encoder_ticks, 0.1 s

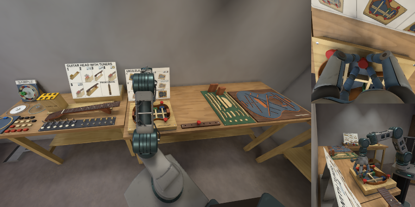R joints -2 37 29 87 -1 64 118, 581 -246 84, 1 0 -100, -88 -47 -1, 36, tips 0 -26 156, 26 0 157, 0 28 157, -28 0 157. Torso joints 575. Base. Head -37 43. Camera 6 113 693, 58 -44 -68, -61 -80 0
2030,2472,2380,3034,2033,2774,3387,36,0,-26,156,26,0,157,0,28,157,-28,0,157,575,0,0,2048,1624,2538

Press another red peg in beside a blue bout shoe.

2033,2469,2371,3024,2031,2792,3389,42,0,-31,157,31,0,157,0,31,157,-30,0,157,576,0,0,2048,1624,2538
